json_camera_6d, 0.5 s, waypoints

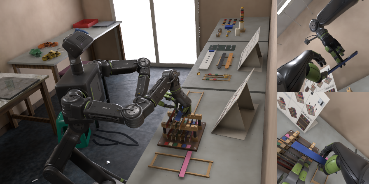R 225 109 1550, -18 82 55, 91 35 -22, 25, tips 15 27 125, 24 66 126, 6 67 125, -10 42 60, -22 40 55. L 201 67 1610, 90 40 -19, -23 79 57, 20, tips 15 -30 124, 24 -64 125, 7 -65 125, -10 -40 66, -22 -39 59. Base. Camera 1051, -13 -88 -45
{"right": {"position": [0.225, 0.109, 1.550], "rotation": [0.376, -0.461, 0.804, 0.909, 0.351, -0.224], "gripper": 0.025, "thumb": [0.015, 0.027, 0.125], "index": [0.024, 0.066, 0.126], "middle": [0.006, 0.067, 0.125], "ring": [-0.010, 0.042, 0.060], "little": [-0.022, 0.040, 0.055]}, "left": {"position": [0.201, 0.067, 1.610], "rotation": [-0.378, 0.465, -0.800, -0.226, 0.792, 0.567], "gripper": 0.020, "thumb": [0.015, -0.030, 0.124], "index": [0.024, -0.064, 0.125], "middle": [0.007, -0.065, 0.125], "ring": [-0.010, -0.040, 0.066], "little": [-0.022, -0.039, 0.059]}, "base": [0.000, 0.000, 0.000]}

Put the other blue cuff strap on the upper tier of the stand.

{"right": {"position": [0.220, 0.097, 1.556], "rotation": [0.376, -0.461, 0.804, 0.908, 0.356, -0.221], "gripper": 0.010, "thumb": [0.017, 0.032, 0.124], "index": [0.024, 0.064, 0.125], "middle": [0.006, 0.067, 0.125], "ring": [-0.010, 0.042, 0.060], "little": [-0.022, 0.040, 0.055]}, "left": {"position": [0.199, 0.066, 1.607], "rotation": [-0.379, 0.463, -0.801, -0.192, 0.808, 0.557], "gripper": 0.020, "thumb": [0.015, -0.030, 0.124], "index": [0.024, -0.064, 0.125], "middle": [0.007, -0.065, 0.125], "ring": [-0.010, -0.041, 0.066], "little": [-0.021, -0.039, 0.059]}, "base": [0.000, 0.000, 0.000]}
